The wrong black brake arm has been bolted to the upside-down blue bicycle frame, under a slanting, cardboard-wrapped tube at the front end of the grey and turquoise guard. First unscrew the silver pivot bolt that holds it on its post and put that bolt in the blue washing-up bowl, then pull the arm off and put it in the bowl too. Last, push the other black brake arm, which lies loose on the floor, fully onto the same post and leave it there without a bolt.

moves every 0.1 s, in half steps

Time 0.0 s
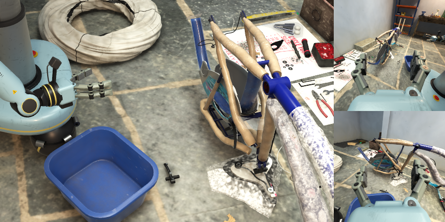C544 R464724514583506556556477420104e376653492 L453693723565507424424493435104e360659718

hold
R500502500 L500502500
R500508500e500508500 L500508500e500508500
R500516500e500516500 L500518500e499518501
R499526499e501524499 L500528500e497528503
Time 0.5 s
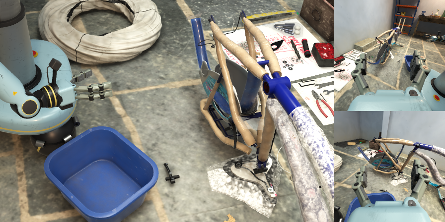C544 R464726514583506556556477420104e376655492 L454695722565507424424493435104e360661718

R499534499e503532500 L499534501e497534503
R500542500e504538502 L497542500e497540503
R499548501e505544506 L499550499e500544503
R497556500e508550509 L500556500499500501500e506548500
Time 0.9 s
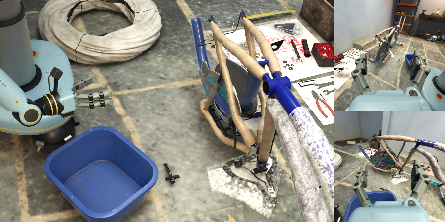C544 R464735514583506556556477420104e377663493 L453704722565507424424493435104e360669718

R499554499e508548506 L500554500e504548502
R500550500499500501500e507544502 L500550500e500546503
R500544500e504540499 L500544500e496544504
R500544500e506540500 L500542500e496544504
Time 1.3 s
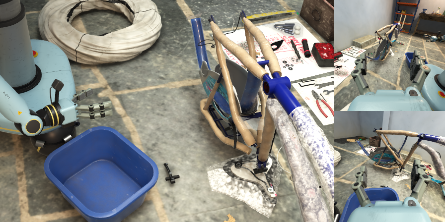C544 R464746514582507556556476421104e378672494 L453715723565507424424492435104e361679719

R500544500e506542500 L500544500e496544504
R499544499e506542503 L499546499e496544504
R499542499e506540500 L499544499e496542504
R500540500e506538500 L499540501e494540505
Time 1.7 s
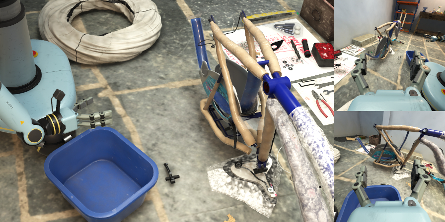C544 R463755514583507556556477421104e380681494 L453724722565507424424493435104e360688719

R500544500e507540502 L499544501e497542506
R500544500e507540502 L500544500e497542506
R499546501e506542503 L500546500e497542506
R499546501e507542502 L500546500e497542506
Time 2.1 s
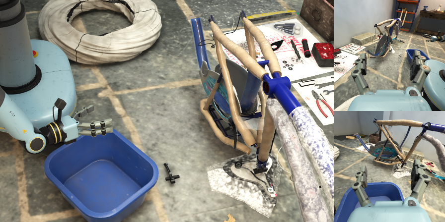C544 R463764514582507556556477421104e381689494 L453733722565507424424493435104e359696721

R500544500e507540502 L500544500e496542507
R500544500501500501500e507540502 L500542500500500500500e496540507
R500544500e508540503 L499544501e497540506
R499542499e507540502 L500544500e497540506
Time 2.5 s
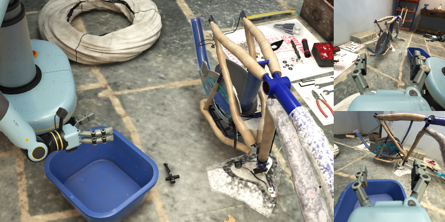C544 R463773514582508556556477420104e382698495 L453743722565507424424492435104e359705722

R499542499e507538502 L500542500e497540506
R500542500e507540502 L500542500e496538507
R500544500e508542503 L500544500e497540506
R500544500e510544505 L500544500e497540506
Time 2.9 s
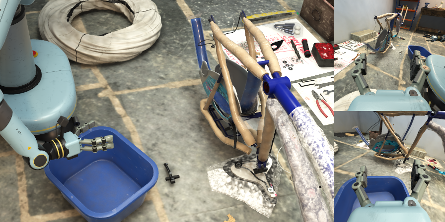C544 R463782514582508556556477420104e384706495 L453752722565507424424492435104e358713723

R500544500e510542505 L500542500e498538507
R503542500e510540505 L500540500e497536508
R503540500e511540503 L500540500e497536508
R501542499e511542503 L500542500e498536507
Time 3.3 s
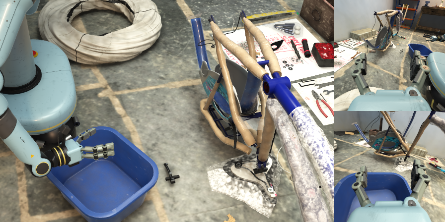C544 R464790514582508556556477420104e386715496 L453760722565507424424493435104e358721725

R499542499e510540505 L500540500e497536508
R496538498e507534499 L500532500e494530511
R493530498500500503500e502522493 L501522501e494524514
R492520497e500512494 L501514501500500497500e495516510
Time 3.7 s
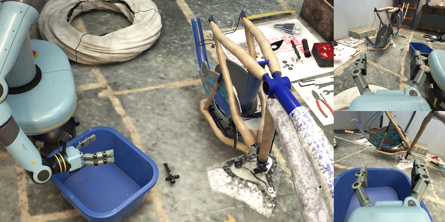C544 R463798514582508556556477420104e387721496 L453767722565507424424492435104e357727727

R494510497
R497504500
hold
hold
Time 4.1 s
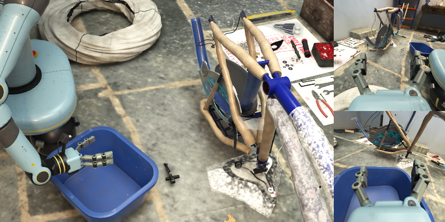C544 R462800514582508556557478421104e387722496 L453768723565506424424494435104e357728727

hold
E572500
hold
hold
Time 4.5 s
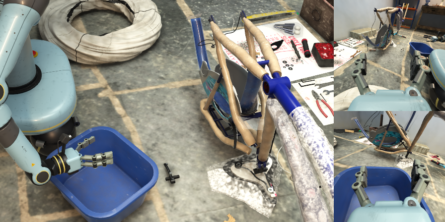C544 R462800514582509556557478420104e387722496 L453768723565506424424493435104e357728727

hold
hold
hold
hold
